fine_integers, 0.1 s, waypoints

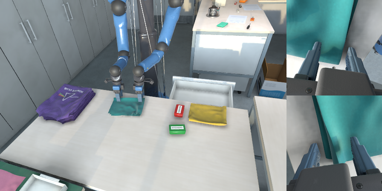R 476 -295 827, 9 -2 -100, 97 -24 9, 58. L 516 -139 827, 8 -2 -100, -97 24 -8, 47. Base. Camera 1588 -155 1713, -78 3 -63, 10 99 -8
47582,-29520,82705,24160,18985,845,5750,51624,-13857,82684,-19042,24333,-1031,4676,0,0,0

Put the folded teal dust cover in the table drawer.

47559,-29545,82525,24087,18926,964,5750,51637,-13879,82502,-19027,24322,-1081,4676,12,-5,8
